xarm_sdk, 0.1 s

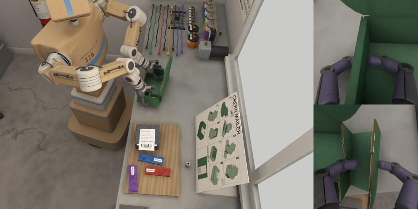R 496 -145 39, 36 8 -93, 5 -100 -7, 34, tips 0 -21 127, 0 30 130. L 514 87 4, 73 18 -66, 17 -98 -8, 5, tips 0 11 127, 0 -11 131. Base. Camera 738 -817 1101, -15 52 -84, 95 30 2
right.set_servo_cartesian([496.1, -144.7, 39.5, -175.6, -21.3, 1.3])
right.set_gripper_position(230)
right.move_thumb(0.0, -21.0, 127.5)
right.move_index(0.0, 29.8, 129.9)
left.set_servo_cartesian([514.4, 86.7, 4.4, -173.1, -48.6, 4.8])
left.set_gripper_position(36)
left.move_thumb(0.0, 10.7, 127.2)
left.move_index(0.0, -11.2, 130.6)
base.move(0.0, 0.0, 0.0)

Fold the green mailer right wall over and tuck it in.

right.set_servo_cartesian([495.9, -142.0, 39.0, -175.3, -21.3, 1.4])
right.set_gripper_position(214)
right.move_thumb(0.0, -24.0, 128.5)
right.move_index(0.0, 25.8, 128.9)
left.set_servo_cartesian([514.7, 86.6, -1.7, -172.8, -49.7, 4.7])
left.set_gripper_position(0)
left.move_thumb(0.0, 8.2, 126.8)
left.move_index(0.0, -0.8, 124.2)
base.move(-0.1, -0.1, 0.0)
